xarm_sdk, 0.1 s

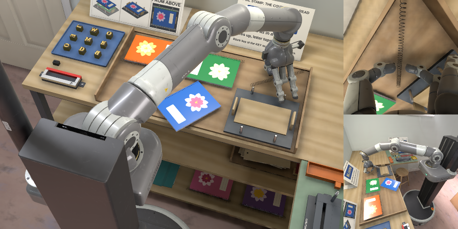R 705 -352 29, -5 -3 -100, -80 -60 6, 22, tips 0 -24 158, 30 119 162, 0 21 160, -30 125 157. Base. Camera -464 -345 1303, 56 20 -81, 32 -95 -1
arm.set_servo_cartesian([705.0, -352.2, 28.6, 176.6, 0.4, -52.9])
arm.set_gripper_position(121)
arm.move_thumb(0.0, -23.8, 158.2)
arm.move_index(30.3, 118.5, 162.5)
arm.move_middle(0.0, 21.1, 160.0)
arm.move_ring(-30.3, 124.8, 156.9)
base.move(0.0, 0.0, 0.0)

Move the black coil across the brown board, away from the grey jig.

arm.set_servo_cartesian([705.1, -352.2, 20.4, 176.6, 0.3, -53.0])
arm.set_gripper_position(119)
arm.move_thumb(0.0, -23.7, 158.3)
arm.move_index(30.3, 123.5, 158.5)
arm.move_middle(0.0, 21.1, 160.2)
arm.move_ring(-30.3, 124.3, 157.7)
